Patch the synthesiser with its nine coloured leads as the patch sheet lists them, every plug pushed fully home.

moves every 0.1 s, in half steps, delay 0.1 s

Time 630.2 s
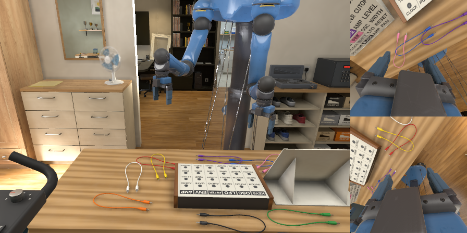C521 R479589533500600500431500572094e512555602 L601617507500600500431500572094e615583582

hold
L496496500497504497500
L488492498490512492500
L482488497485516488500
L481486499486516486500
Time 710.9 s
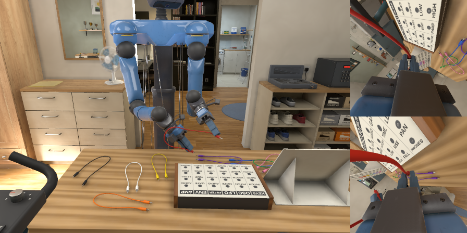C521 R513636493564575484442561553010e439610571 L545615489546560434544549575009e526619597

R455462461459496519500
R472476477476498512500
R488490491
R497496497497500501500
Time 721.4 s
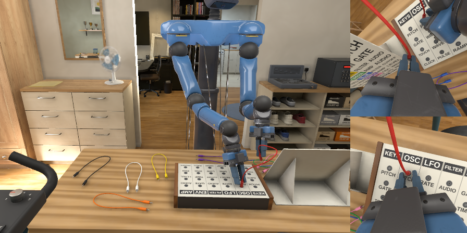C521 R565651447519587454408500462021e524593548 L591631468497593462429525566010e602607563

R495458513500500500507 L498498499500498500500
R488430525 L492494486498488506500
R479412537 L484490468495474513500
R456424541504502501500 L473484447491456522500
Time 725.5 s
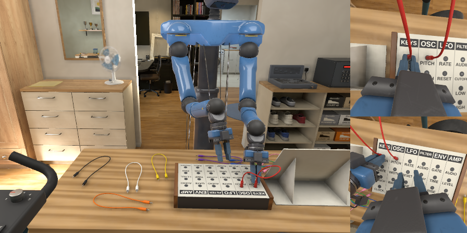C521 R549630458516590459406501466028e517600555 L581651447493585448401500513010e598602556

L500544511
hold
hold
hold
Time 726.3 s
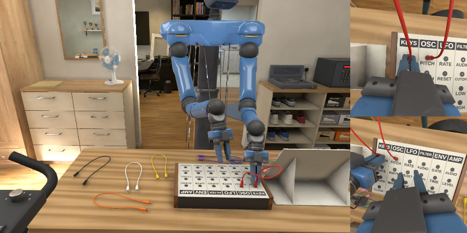C521 R549631457516590459406501466028e517601555 L581651447494586449401501513010e598602556

hold
hold
hold
R499500497501502498500 L499496502
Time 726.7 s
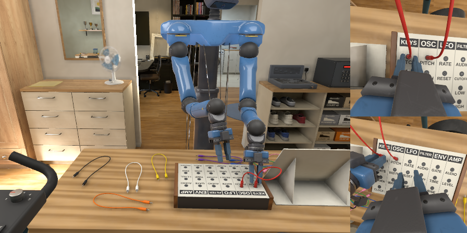C521 R549631457516590459406501466028e517600554 L581651447494587450401500513021e598602555

R494488489503510493500 L500478506
R484472475505518482500 L501454515
R472452455510532469500 L502424533
R463438441514542458500 L499400542
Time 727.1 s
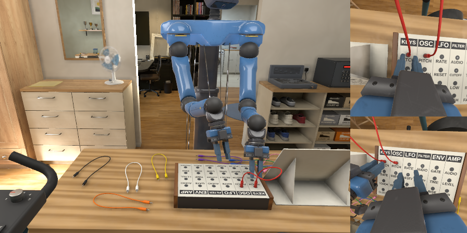C521 R546627453520589460404511476028e516598552 L581644450494587450401500513021e598602556

R457428434513546454500 L476390523501508503500
R458428437515546454500 L448392495503516508500
R465444450513534466500 L430400471503520510500
R476464467509522478500 L423414460503522510500
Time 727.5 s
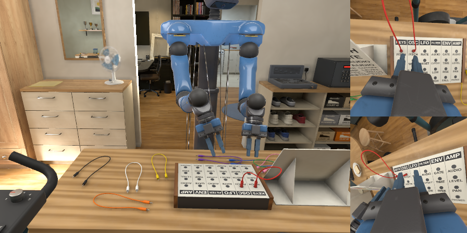C521 R538611439536585460411543512028e509588539 L574620452487587452402496520021e597601555

R489482485502512488500 L437434468502518507500
L460452481500512504500
L481476493500508504500
hold
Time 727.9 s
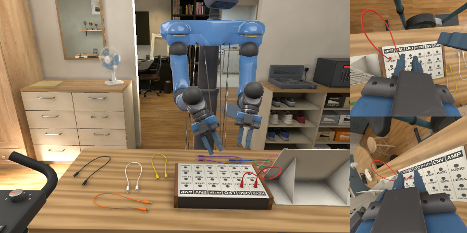C521 R535608436539583460415550519028e506584536 L562607446477586455406492532021e592590544

hold
hold
L500500500
B501495500
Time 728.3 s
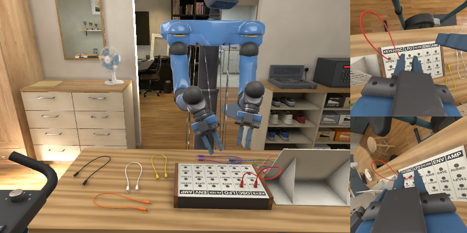C521 R535608436539583459415550519028e506584536 L562607446476586455406491532021e592590543

B501485500
B502473500
B503463500
B504455499
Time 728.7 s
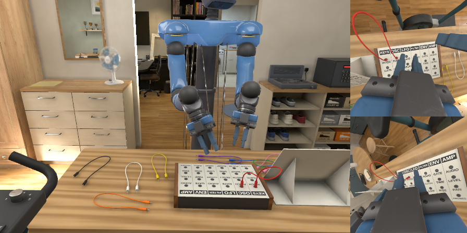C521 R529608436539583459415549519028e500584536 L555607445476586455406490532021e586590543

B504448499
B505442499
B505439500
B506437500
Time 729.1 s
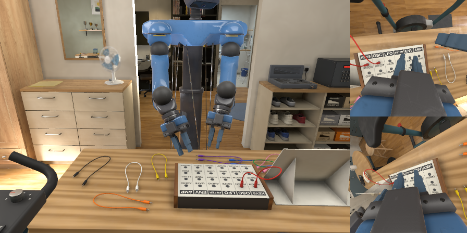C521 R503608433539583459415549519028e477584534 L529607443476586455406491533021e564590541

B505437499
B505439499
B505443499
B505448499
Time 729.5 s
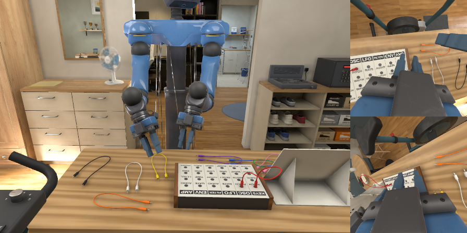C521 R474608431539583459415550519028e449584531 L501607441476586455406491533021e536590538

B504455499
B503463500
B502473500
B501483500
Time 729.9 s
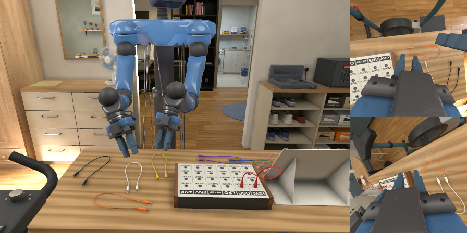C521 R455608429539582459415550520028e428584529 L481607439476586455406491533021e515590536

hold
hold
hold
hold
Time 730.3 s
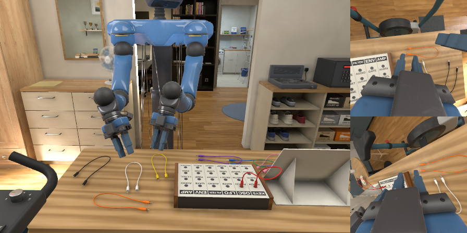C521 R453608429539583459415550520028e424584529 L479607439476586455406491533021e510590536

hold
hold
hold
hold
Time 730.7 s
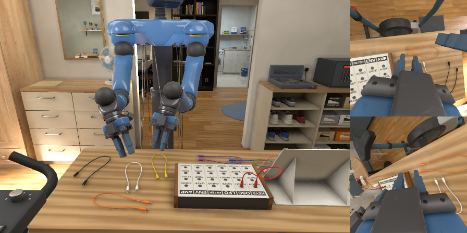C521 R453608429539583459415550520028e424584529 L479607439476586455406491533021e511590536

hold
hold
hold
R498506499e500506500 L497506501e500506500
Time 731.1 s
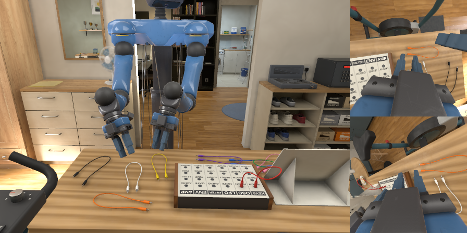C521 R453608429539583459415549520028e424584529 L479607439476586455406491533021e510590536

R497518501e500518500 L497518501e500518500
R499530502e500532500 L500530500e500530500
R500540500e500540500 L502540501e500538500
R503548499e499542502 L502548501e501544503
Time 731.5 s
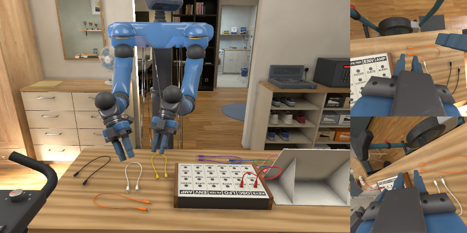C521 R453613429539583459415550520028e424588529 L479612439476586455406491533021e510593536

R500548500e499542502 L500548500e501542503
R499542502e500540500 L500542500e500540500
R499538502e500540500 L499538502e500540500
R499538502e500540500 L499536502e500540500
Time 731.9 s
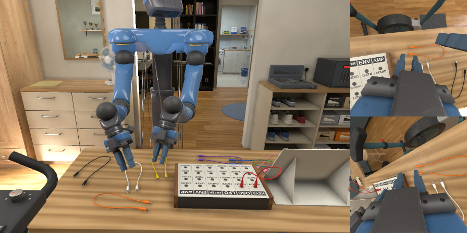C521 R453624429539583459415549520028e424597530 L479623439476586455406491533021e511603536

R500538500e500540500 L500538500e500540500
R500540500e500540500 L500540500e500540500
R500536500e500540500 L500536500e500538500
R500538500e500540500 L500538500e500540500
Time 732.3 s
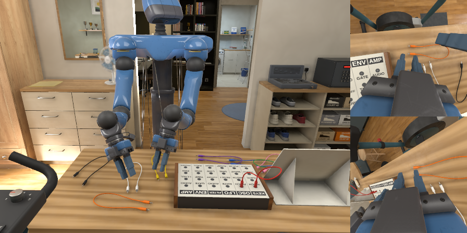C521 R453633429539583459415549520028e424606530 L479632439476586455406491533021e511612536

R500540500e500542500 L500540500e500542500
R501540503e500542500 L499540502e500542500
R501538503e500540500 L500538500e500540500
R500538500e500540500 L500538500e500540500
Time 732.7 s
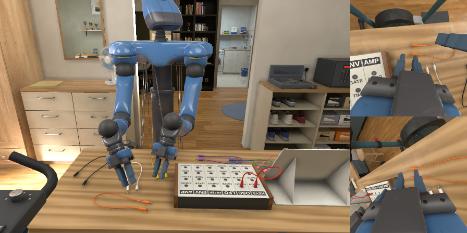C521 R453642429539583459415549520028e424615530 L479641439476586455406491533021e511621536

R500534500e501540498 L500534500e501540498
R500524500e501534498 L500524500e500534496
R500510500
hold
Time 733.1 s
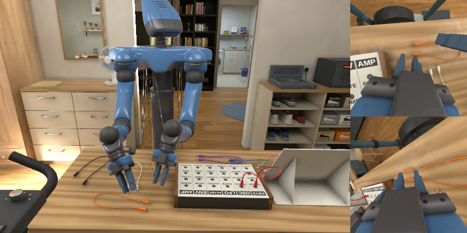C521 R453648429539583459415549520028e424624529 L479647439476586455406491533021e510629536

L501500503
hold
hold
R501504503507508494500 L504478495489502502507
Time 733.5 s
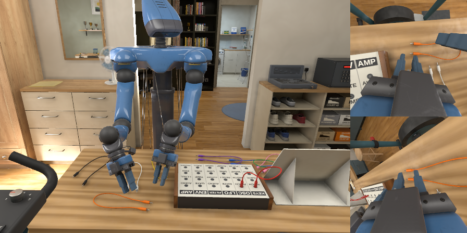C521 R453648429539583459415549520028e424624529 L479647439476586455406491533021e510630536

R502508507515518484500 L508456490475502503500
R504510512525528473500 L510448491471502504500
R505514515535538464500 L511452494473502505500
R504514517541544460500 L508470497
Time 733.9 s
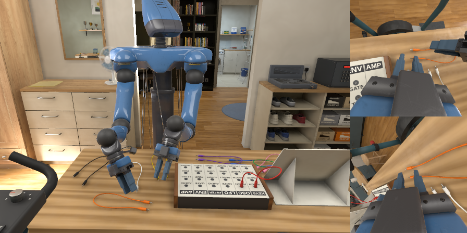C521 R454650431545582464429557541028e423624529 L481638437473577442407494536028e512633538

R504514517545548460500 L503492499496500500500
R504512517547548460500
R504508519549548461500
R504504519553546462500
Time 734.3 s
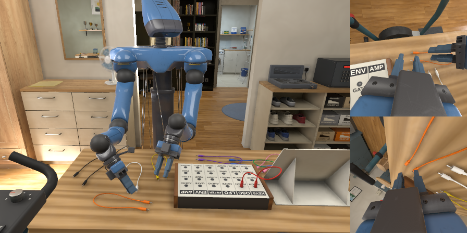C521 R455653435558577473468552580028e420623529 L482636437472574438407495536028e513634540

R502502518555544463500
R501500515551542466500
R499500515548538469500
R500498511539528476500
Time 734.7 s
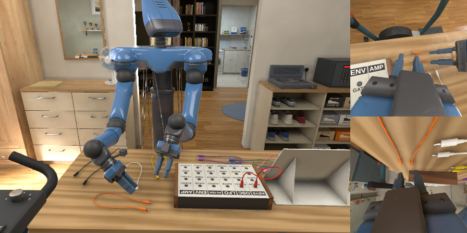C521 R455653438570568481508518598028e416623528 L482636437472574438407495536028e513634540

R500498506527518485500
hold
R499498502503502499500
hold
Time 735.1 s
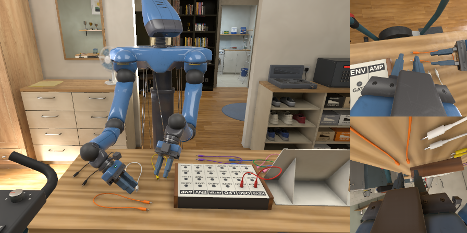C521 R455653439575564484521500598028e415622528 L482636437472574438407495536028e513634540

hold
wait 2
R516514498
R533528493
R546542492500502500500
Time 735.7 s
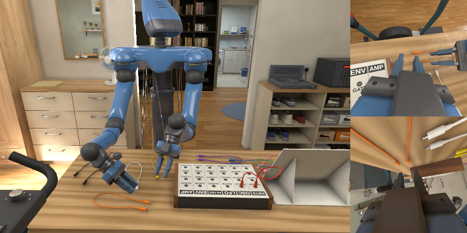C521 R456654439575564484521500598028e415623528 L482636437472574438407495536028e513634540

R550552491
R537546493
R521530495
R507518498
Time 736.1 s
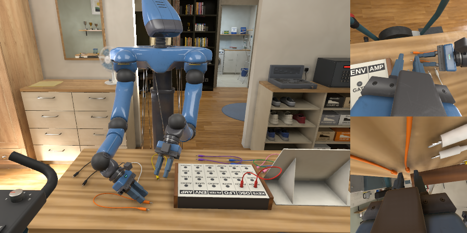C521 R466664437575564484521500598028e420620527 L482636437472574438407495536028e513634540

R502510501
hold
hold
L500500500
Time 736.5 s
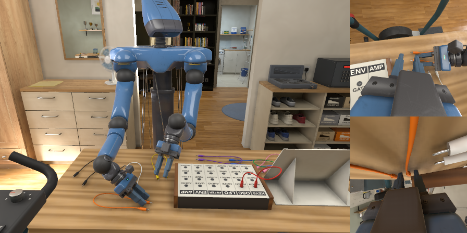C521 R466667437575564483522500598028e420620526 L482636437472574438407495536028e513634540

R500504500500500500472
hold
hold
hold
hold
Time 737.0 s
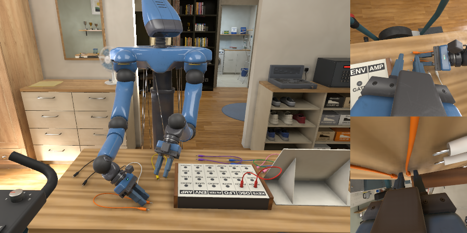C521 R466667437575564483521500598019e420619526 L482636437472574438407495536028e513634540

hold
hold
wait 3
R501482498 L507492505493510491500
R501458498 L516480515485520477500
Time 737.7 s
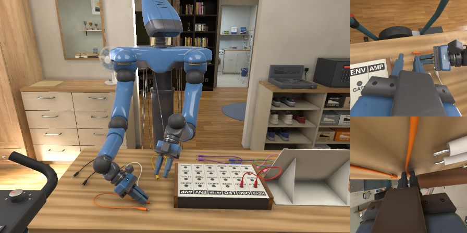C521 R466666437575564484521500598010e420619526 L482636437472574438407497537028e513634540

R503422499 L529466530478532462500
R504392501500502500500 L539454545472544449500
R504376501501504498500 L546452554468548439500
R503372503501504498500 L548460559468548432500
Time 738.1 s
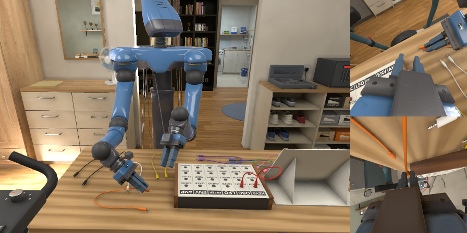C521 R467648436575564482523500597010e421620526 L489628444478570432425533558028e514638543

R503372503501504498500 L548476559471548431500
R504372506500506500500 L548490559471546429500
R503372508500506500500 L550502560473544425500
R503372508500506500500 L549512562477542425500
